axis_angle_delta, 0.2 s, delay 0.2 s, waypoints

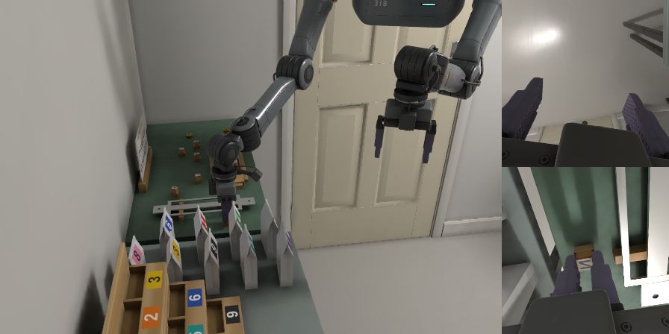R 563 -411 36, 0 0 -100, -91 -41 0, 17. L 565 29 291, 0 0 -100, 0 -100 0, 94. Base. Camera 1543 -15 773, -83 -27 -48, -30 95 -2

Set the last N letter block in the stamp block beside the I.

right position: -0.8 -0.1 3.2; rotation: -0.38 0.10 -0.92 0.7; gripper: 0.9
left position: 0.0 0.0 0.0
base: 0.0 0.0 0.0
